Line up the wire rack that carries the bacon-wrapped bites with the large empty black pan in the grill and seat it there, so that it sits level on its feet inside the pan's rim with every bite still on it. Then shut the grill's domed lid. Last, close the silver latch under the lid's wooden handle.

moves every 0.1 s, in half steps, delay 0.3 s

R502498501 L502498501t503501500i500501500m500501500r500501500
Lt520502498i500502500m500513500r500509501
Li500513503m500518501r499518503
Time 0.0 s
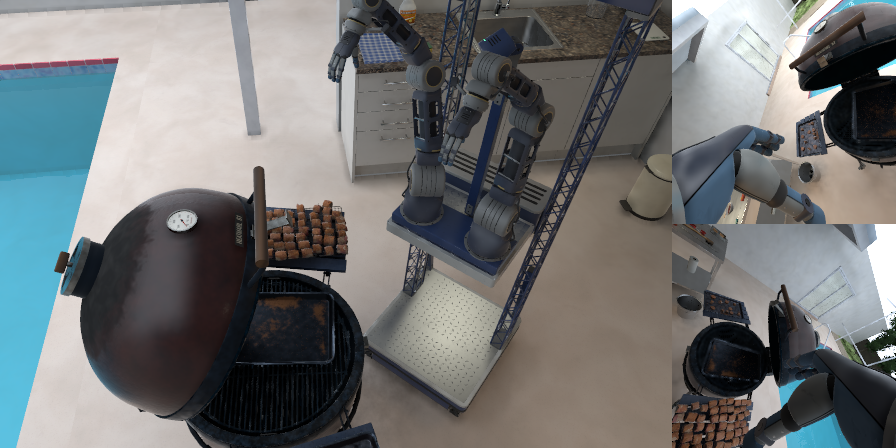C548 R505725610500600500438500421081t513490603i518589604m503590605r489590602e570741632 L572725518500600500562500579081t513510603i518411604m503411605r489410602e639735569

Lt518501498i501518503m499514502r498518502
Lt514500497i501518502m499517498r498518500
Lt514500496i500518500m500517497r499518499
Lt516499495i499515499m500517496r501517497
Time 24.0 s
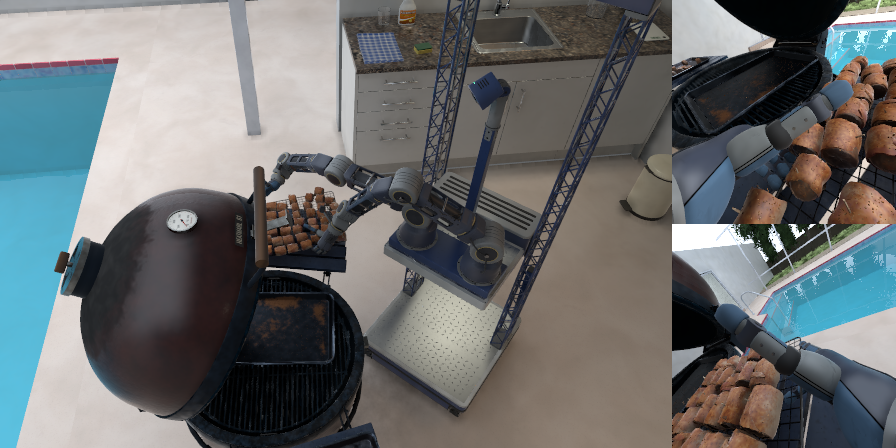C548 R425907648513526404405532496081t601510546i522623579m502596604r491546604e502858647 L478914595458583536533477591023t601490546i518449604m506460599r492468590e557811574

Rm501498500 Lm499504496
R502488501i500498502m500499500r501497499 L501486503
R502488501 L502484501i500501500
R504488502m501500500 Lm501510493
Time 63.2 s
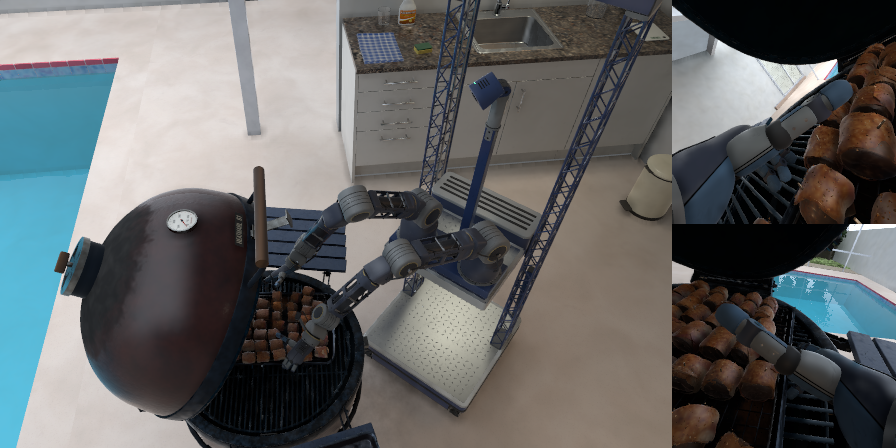C548 R444919543499580441406519528081t601510546i522621581m504593605r491555604e514811554 L457920469463592489547529584019t601490546i518450605m504466595r492470588e550838519

hold
hold
R503496486r501498500
R502496483
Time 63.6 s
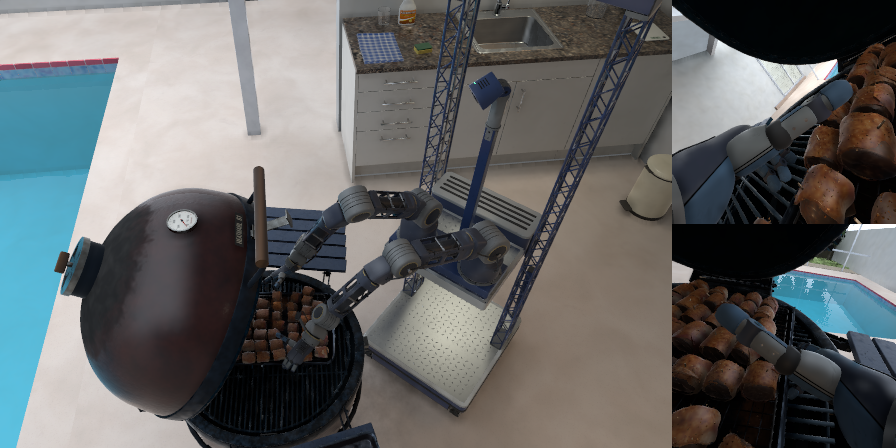C548 R444919543499581441406519528081t601510546i522621581m503593605r490555604e514811554 L457920469463592489547529584019t601490546i518450605m504466595r492470588e550838519

R502496483
R502498487
R502498487
hold
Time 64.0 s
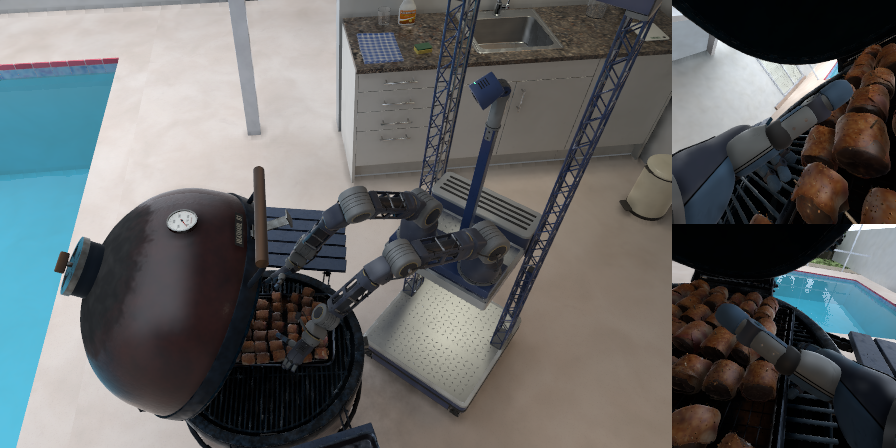C548 R444919541499581441406519528081t601510546i522621581m504593605r490555604e514811553 L457920469463592489547529584019t601490546i518450605m504466595r492470588e550838519

R502496487
hold
R503496490
hold
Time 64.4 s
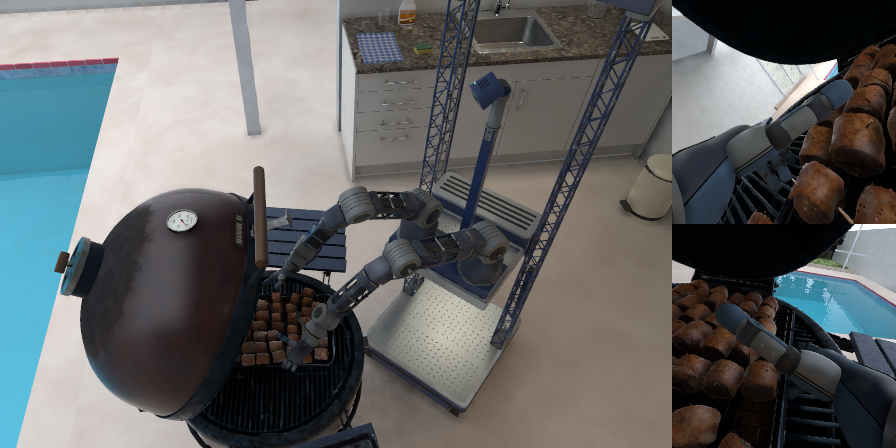C548 R444919541499581441406519528081t601510546i522621581m504593605r490555604e515811553 L457920469463592489547529584019t601490546i518450605m504466595r492470588e550838519

hold
R502494501t487490525i496469521m500485501r499515498 L503476490t487508525i501471501m500470510r497468514
R503484512t465486545i495451524 L503452479t466516543i501461499m500446510r496447516
R507450512498498504500t440488552 L511426474t440519551i501465499r498452512
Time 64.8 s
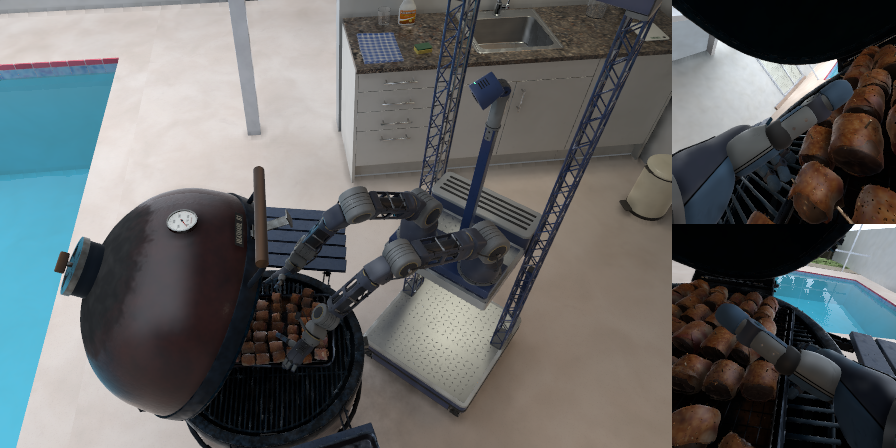C548 R444919541499581441406519528081t601510546i522621581m504593605r490555604e515811553 L457920469463592489547529584019t601490546i518450605m504466595r492470588e550838519

R513416502t422500538i499472506m501488500 L522414473500498500500t425513536i499482497m498472501r501466501
R521404479500496504500i500492501m500490500 L549424468500492500500m499488498r501484497
R528404460499494506500t466507505i500496500m500495500 L578446464502488501500t468501505
R536406453501494507500t489508500m500496500e565434521 L592460463500488500500
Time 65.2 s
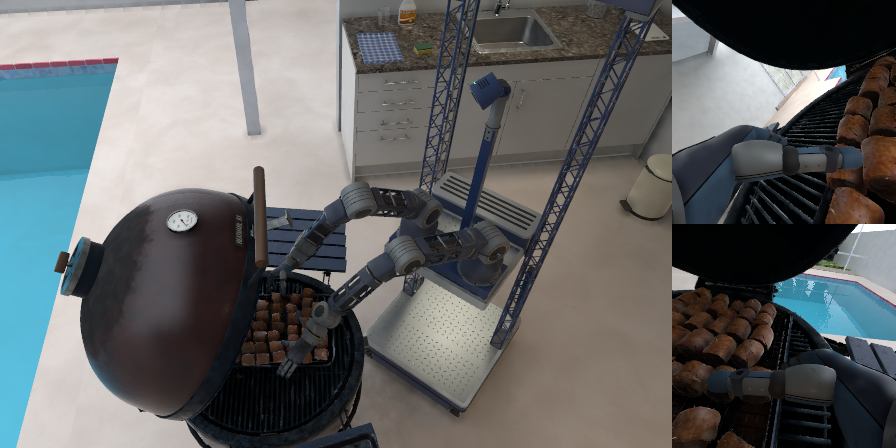C548 R445910542498580440405518527068t547495600i518573605m503578606r489570602e519803556 L459906463463592488546529584081t548510598i519412605m504415606r489419604e554829518

R540406455502492505500t497507499e566436528 L594468462500488500500t494500500
R545410458504492506500t499502500i500496500m500496499e568442529 L596474462500486500500
R550412458503490508500t501516499i500489499m500493499 L598476463500486500500
R555412460505488509500t500505500i500497500m500498500 L598478463500486500500
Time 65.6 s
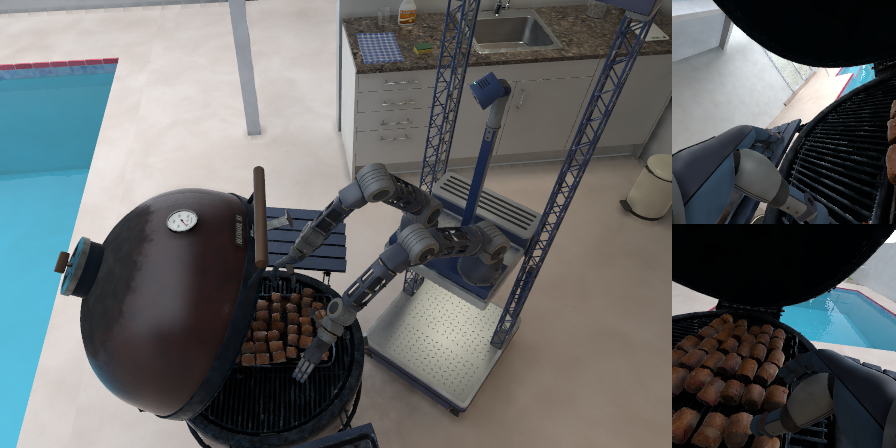C548 R452889533497580440404514523053t513505605i518570605m503571606r489570602e533789561 L477896455464592485538529588081t515511603i518411604m504411605r489410602e563813515

R558412464507488508500t500501499i500504500m500502500 L598480463500486500500
R562412468509488509500 L598482463500486500500
R563412471510486512500t500496500 L598484463500486500500
R566414474513484515500 L598484463501486498500
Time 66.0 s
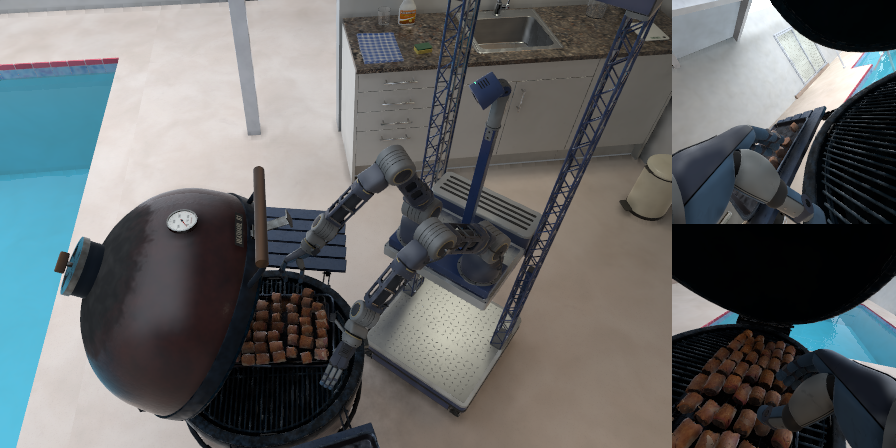C548 R464871524497582443401507515041t513513605i518565605m503567605r489570602e548778569 L498892447465592482529529591081t512511603i518411604m504411605r489410602e575803512

R565414476515484519500 L598484463501486498500
R566414479517484520500 L598484463500486500500
R563414480520484523500 L598486463500486500500
R558416482521484526500 L598486463500486500500
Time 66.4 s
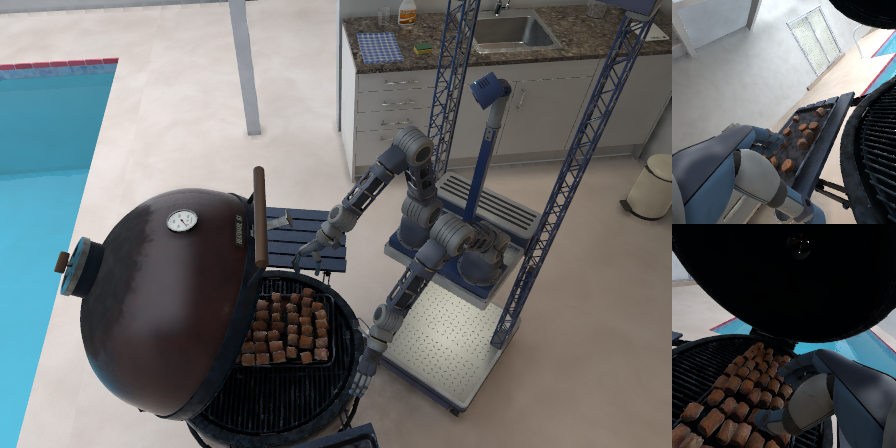C548 R477852519493587451400494504049t513509604i518570605m503570605r489570602e562771583 L519889439468592478519529594081t512511603i518411604m504411605r489410602e585796509

R552418481520486528500 L598486463500486500500
R544422484519488529500 L598486463500486500500
R537424483518490531500 L598484463500486500500
R530424479517492533500 L597486465500486500500
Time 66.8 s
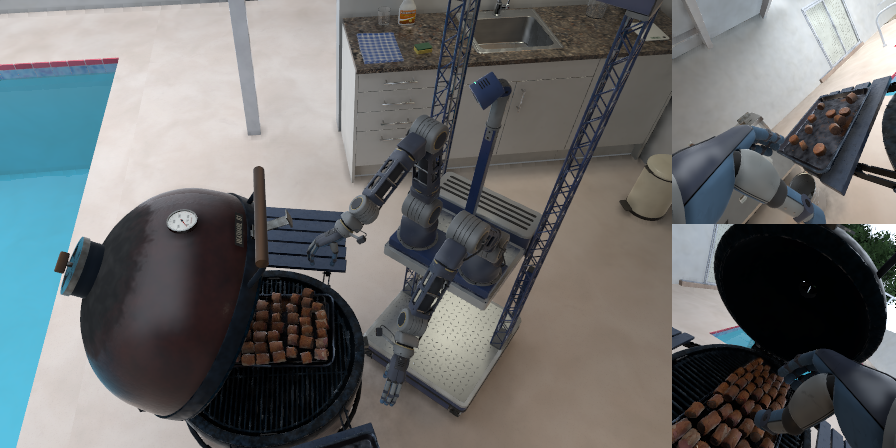C548 R489834515481591463403476491049t513509604i518570605m503570605r489570602e574769593 L540886430470592475509529595081t512511603i518411604m504411605r489410602e596791507

R527424477517492533500 L597486465500486500500
R523426476517494533500 L598486463500486500500
R520426472515496534500 L598484463500486500500
R517424466512496535500 L598486463500486500500
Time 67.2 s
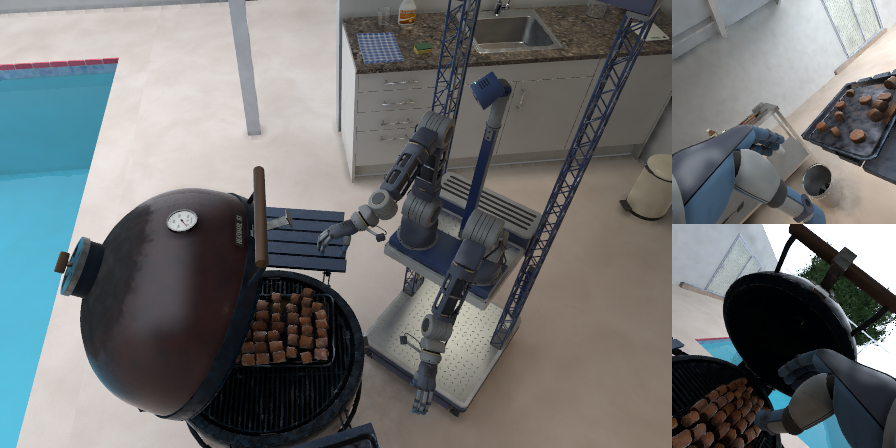C548 R495818510461588473413456480049t513509604i518570605m503570605r489570602e578769597 L561884422473592472499529596081t512511603i518411604m504411605r489410602e605788505

R517422461511496537500 L593486465498486499500
R515422456508496537500 L576488473498488499500
R512420452507496537500 L556490481500492500500
R508420448504496538500 L529494490
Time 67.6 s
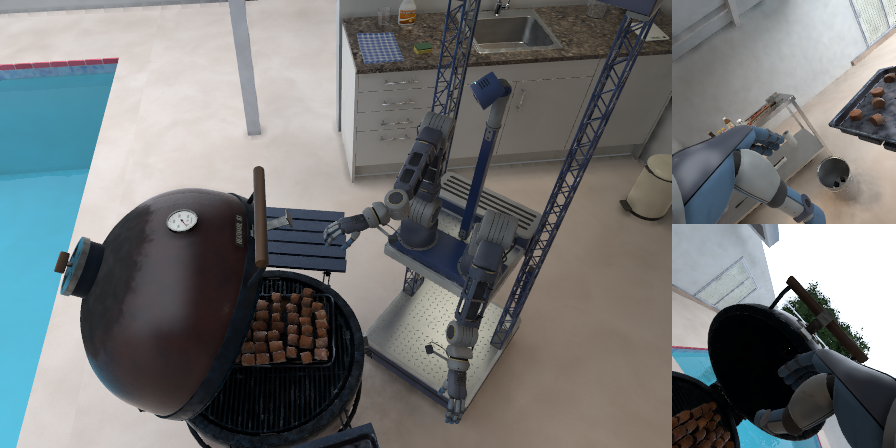C548 R498801503440578480427437472049t513509604i518570605m503570605r489570602e578769595 L582881414476592469489529595081t512511603i518411604m504411605r489410602e614786504

R506418443501498538500 L510496498500498500500
R499418439498498537500
R492418438495498538500
R481422439490500538500
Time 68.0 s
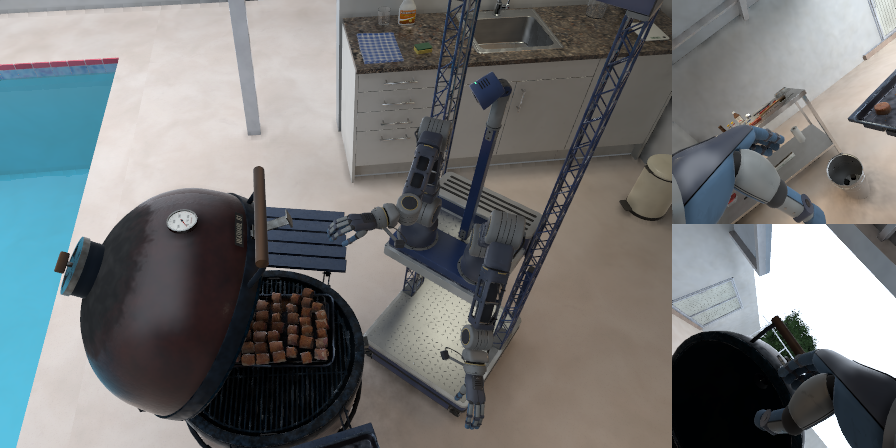C548 R500783491421559481448421468049t513509604i518570605m503570605r489570602e575769588 L589880411477592468485529595081t512511603i518411604m504411605r489410602e617786504

R465426440485504535500e451520432
R444436450482506531500
R424448465479510530500
R409464482477512524500
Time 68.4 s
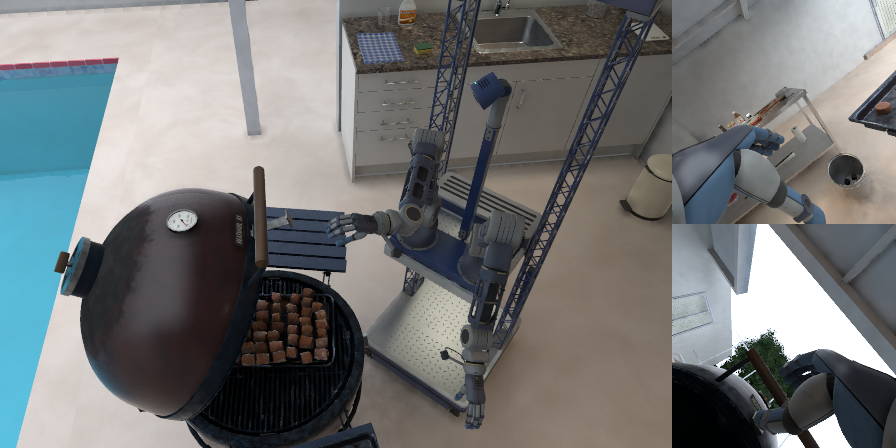C548 R495766477409535479471408474049t513509604i518570605m503570605r489570602e567772575 L589880411477592468485529595081t512511603i518411604m504411605r489410602e617786504

R397478496478514518500
R393490510481514515500
R396500512485512513500
R406504505490508506500
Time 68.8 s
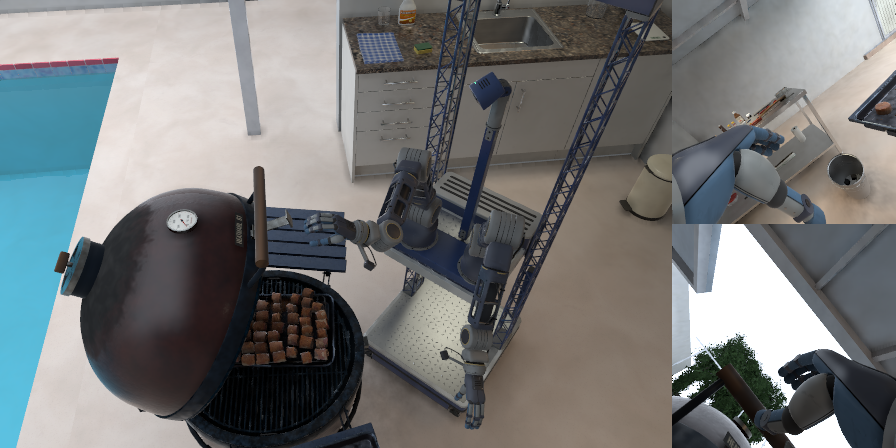C548 R476757472402515484486401491049t513509604i518570605m503570605r489570602e555779560 L589880411477592468485529595081t512511603i518411604m504411605r489410602e617786504

R421504497
R432504498
R439504497
R448502497
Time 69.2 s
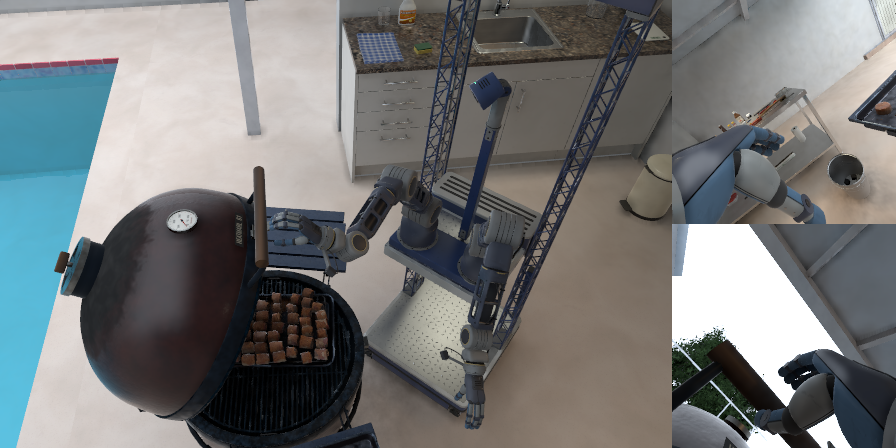C548 R455757473401509489491400499049t513509604i518570605m503570605r489570602e544789551 L589880411477592468485529595081t512511603i518411604m504411605r489410602e617786504

R459502498
R474500498
R486500502
R495498502
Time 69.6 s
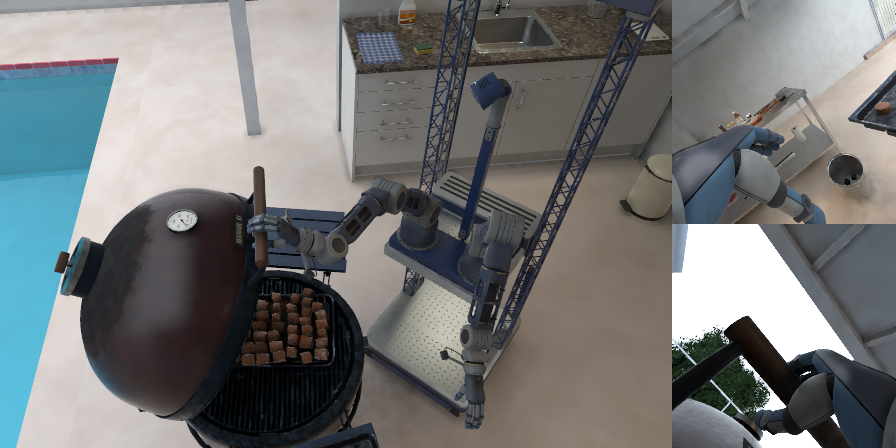C548 R444758471401509489491400499049t513509604i518570605m503570605r489570602e536797546 L589880411477592468485529595081t512511603i518411604m504411605r489410602e617786504

hold
hold
R503498504
hold
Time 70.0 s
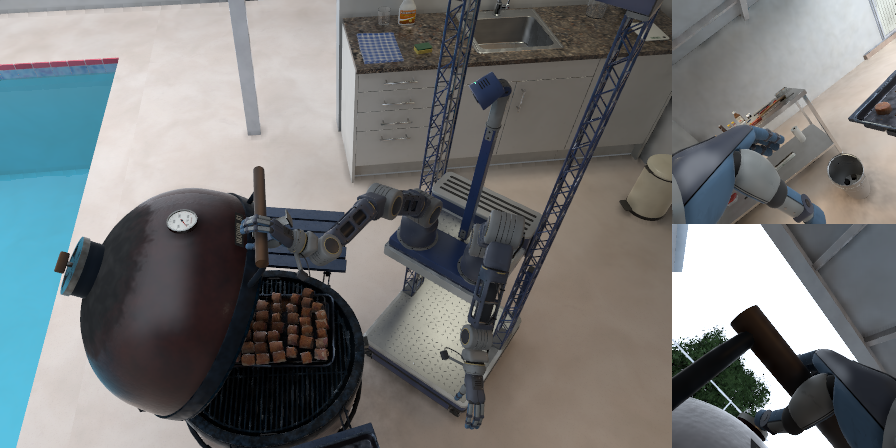C548 R441759471401509489491400499049t513509604i518570605m503570605r489570602e535799545 L589880411477592468485529595081t512511603i518411604m504411605r489410602e617786504

Rt500507500i500494500m500494500r500494500
R501498503t500513500i500488500m500488500r500488500
R499498502i500488500r500488500
Rt500511500i500488500m500488500r500488500
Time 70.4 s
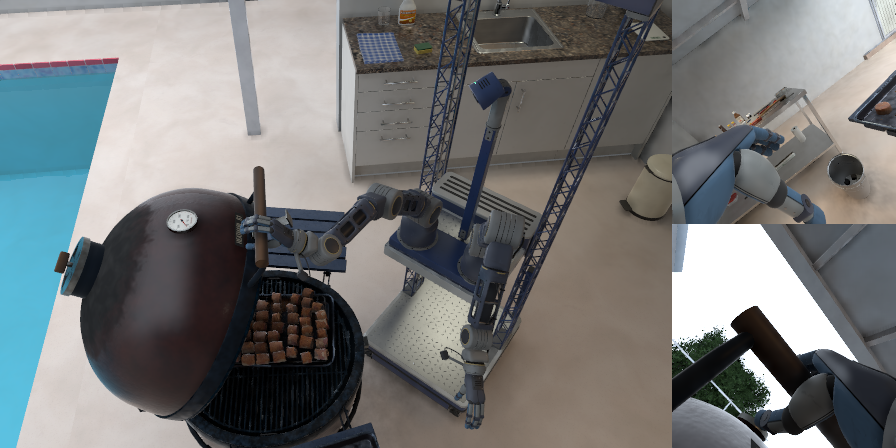C548 R442759471401509489491400499047t513510605i518569605m503569605r489569602e535799545 L589880411477592468485529595081t512511603i518411604m504411605r489410602e617786504

Rt500503499i500498500m500499500r500495500
R503498504t501516495i500491497m500495498r500495500
Rt500503500i500496500m500496500
Rm500496501
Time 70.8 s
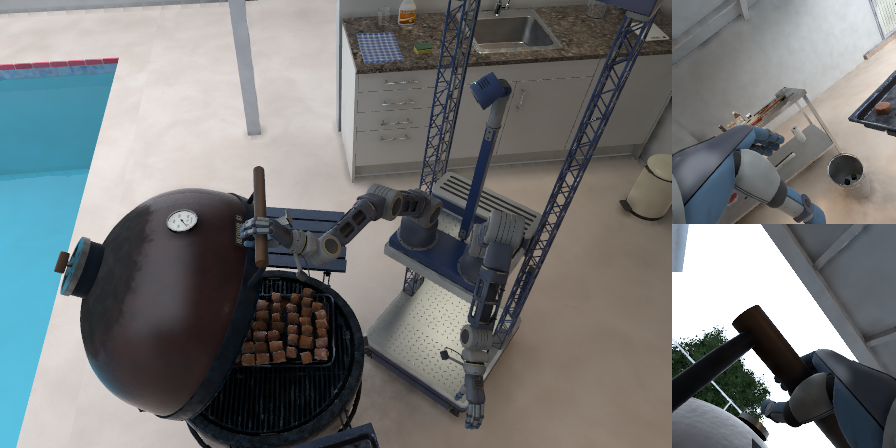C548 R441759471401509489491400499021t513523605i518556605m503556605r489555602e534799545 L589880411477592468485529595081t512511603i518411604m504411605r489410602e617786504

Ri500502501m500500501
Rt501514495i500492497m500496498
Rt500500501i500500501m500499500
R501498503t500498501i500501501
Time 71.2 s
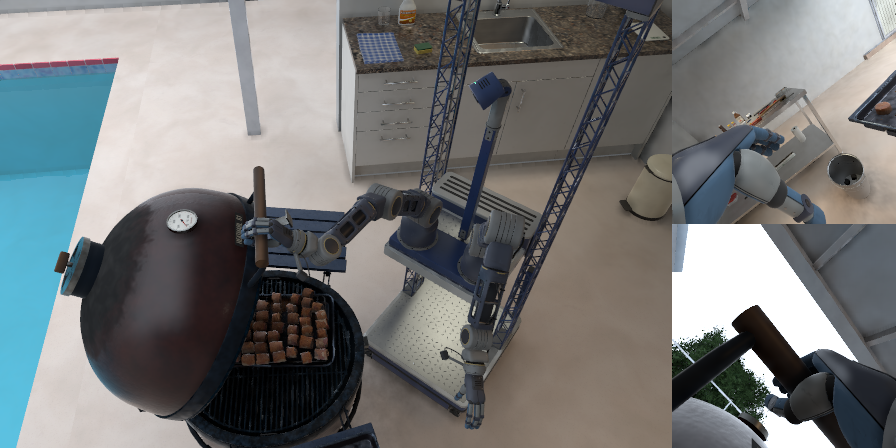C548 R441759471401509489491400499014t513526604i518552605m503553605r489553602e534799545 L589880411477592468485529595081t512511603i518411604m504411605r489410602e617786504

hold
R499498502
R501498503
R506500505
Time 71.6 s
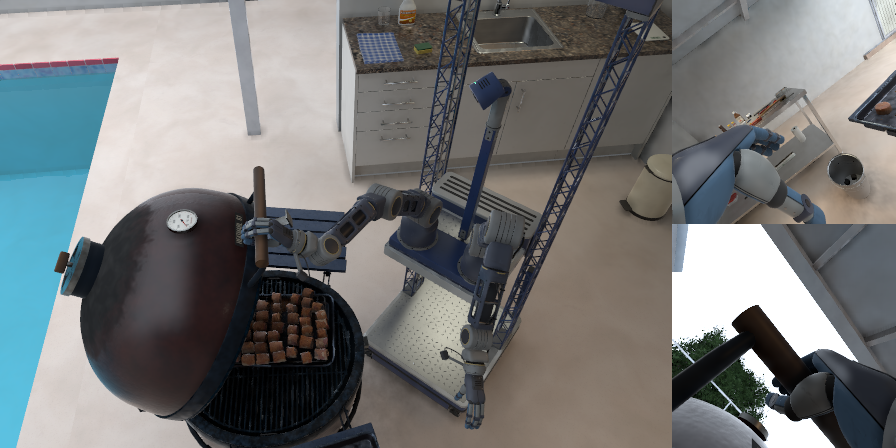C548 R441759471401509489491400499012t513528605i518552606m503552605r489553602e534799545 L589880411477592468485529595081t512511603i518411604m504411605r489410602e617786504

R514502507501500498500
R520508505
R527514504500500496500
R536524504501500494500
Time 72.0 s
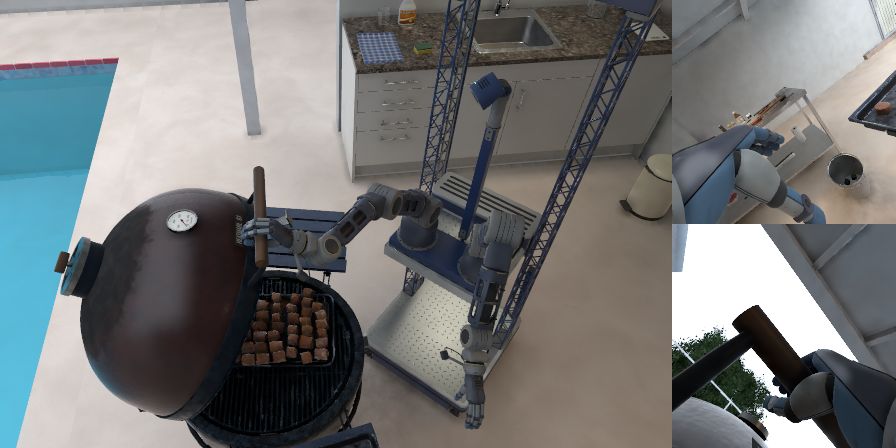C548 R442759471401509489491400499014t513527605i518553606m503552605r489553602e535797546 L589880411477592468485529595081t512511603i518411604m504411605r489410602e617786504

R549536504500498491500i500493499
R570554503502498487500i499488498
R584568506503500486500i499485497r500495499
R589576505503500486500i498483497r501493498
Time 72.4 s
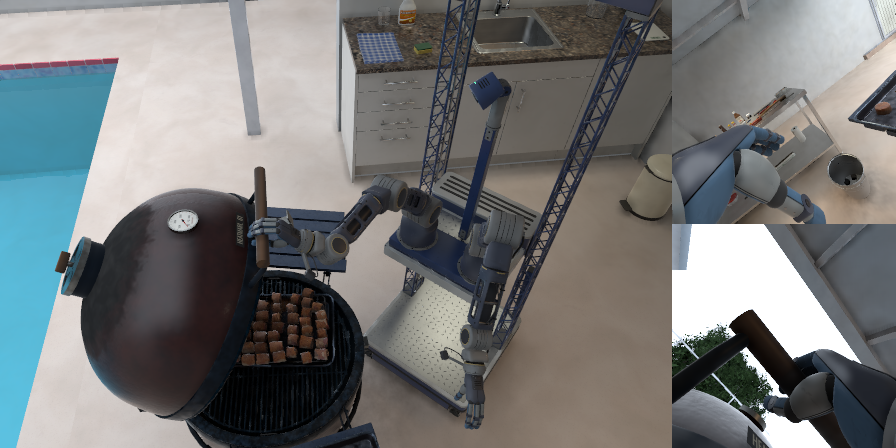C548 R448763473402514489486401499019t513526605i519563607m503553606r489557603e540791550 L589880411477592468485529595081t512511603i518411604m504411605r489410602e617786504

R584582506502500483500i499482496m500498499
R581586504502500483500i499481496r501492498
R575590506503500484500i499480495m500498499
R572594504504498482500i499479495r500491498
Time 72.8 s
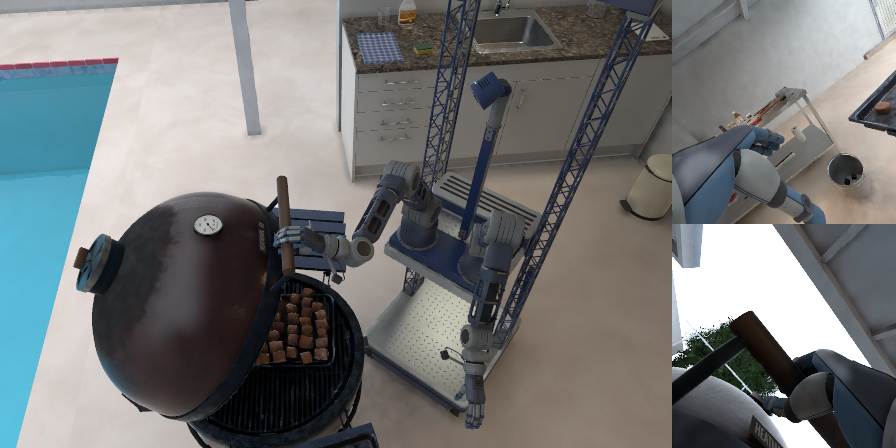C548 R466775475404525489475403498018t513526605i518561606m503553606r489556603e550782557 L589880411477592468485529595081t512511603i518411604m504411605r489410602e617786504

R569596505504500482500i499479495 L502498501
R569594505504500482500i499481495
R566596506504500482500i499484495m500501501
R564598505504500482500r500502501
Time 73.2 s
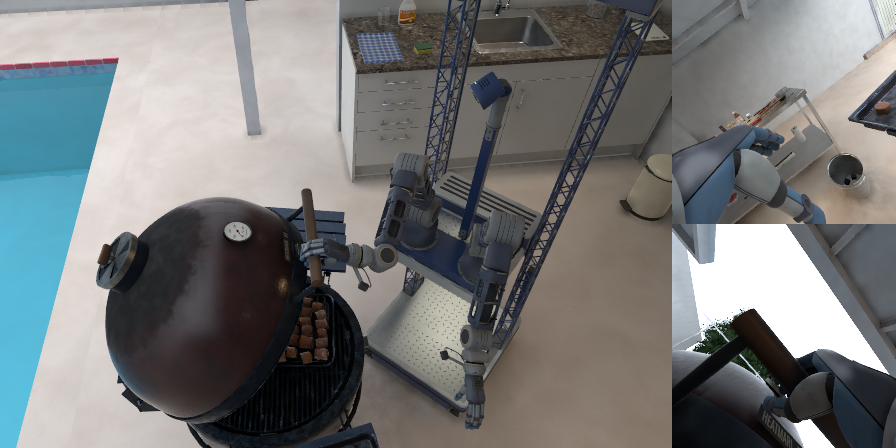C548 R481791476408536489464407497014t513526605i518553605m503552605r490550601e557779561 L589880411477592468485529595081t512511603i518411604m504411605r489410602e617786504

R560602505504500482500r500504501
R560602505503500484500i500491498r500505501e499508484
R559602507505500485500i500493499
R556602508505500485500i500495499
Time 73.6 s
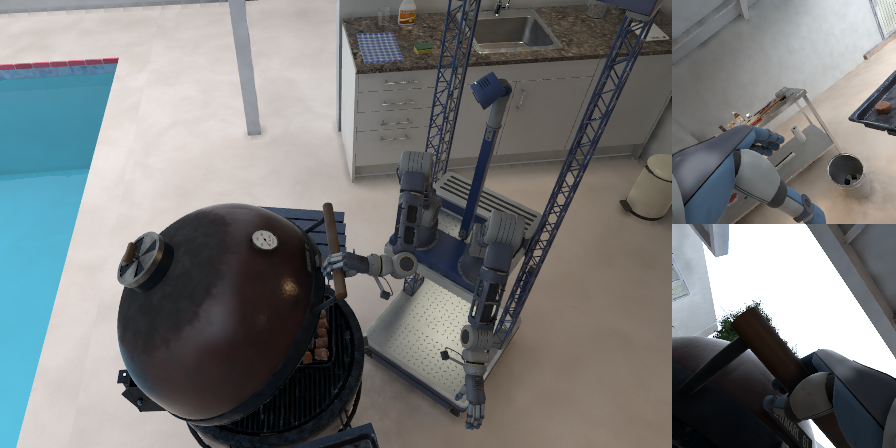C548 R495809478413548489452412495011t513526605i517546603m503553606r490549601e560778561 L590880411477592468485529595081t512511603i518411604m504411605r489410602e617786504

R557602506503500484500i500496499
R555604507503500484500i500498499
R553604506503500484500i500499500
R551604505503500484500i499500500
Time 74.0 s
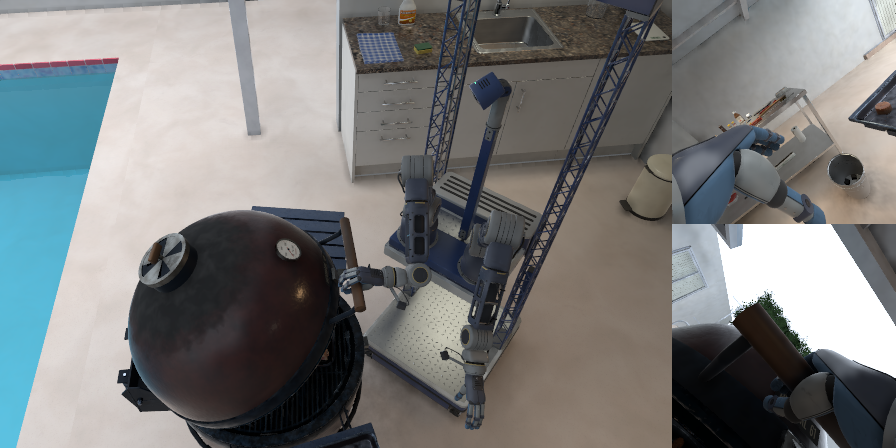C548 R507828479420559490442419494010t513526605i517545604m503553606r490553602e560780557 L590880411477592468485529595081t512511603i518411604m504411605r489410602e617786504

R548606506503500484500i500501500
R546608507505498485500i500501500
R546608507505498485500e486536451
R542610505503500484500i500499500
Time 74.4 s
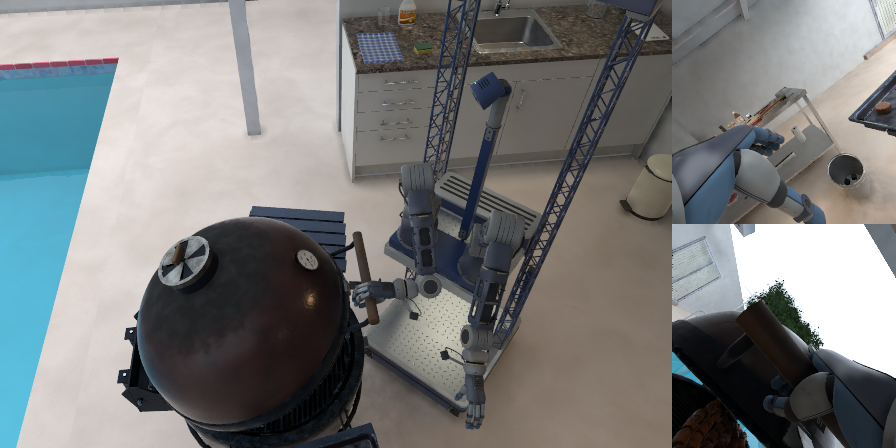C548 R516846480426567491433426494012t513526605i517548605m503553606r490553602e560782552 L590880411477592468485529595081t512511603i518411604m504411605r489410602e617786504

R538612505503500484500i500499500
R535612506503500484500
R530612506503500484500i500499500
R528614507503500484500
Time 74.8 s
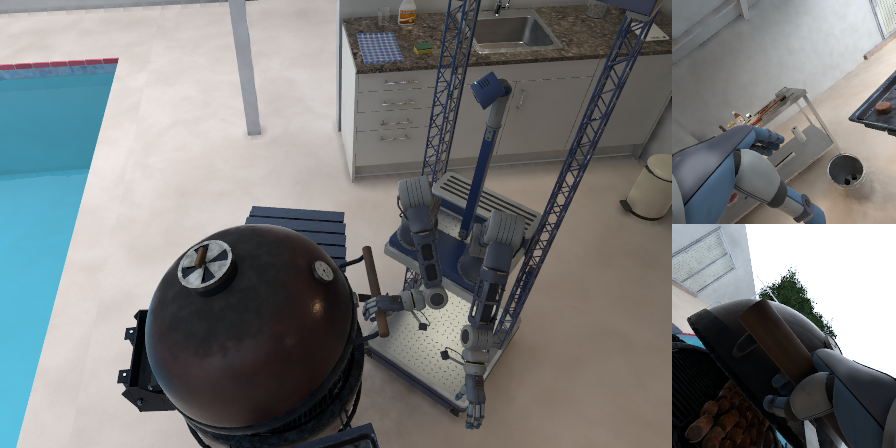C548 R527870481436577492424436492013t513526605i518551605m503553606r490553602e558791541 L590880411477592468485529595081t512511603i518411604m504411605r489410602e617786504

R526614506503500484500
R522614506504500482500i500500499e480568450
R520608505503500484500
R518594504503500486500i500501500
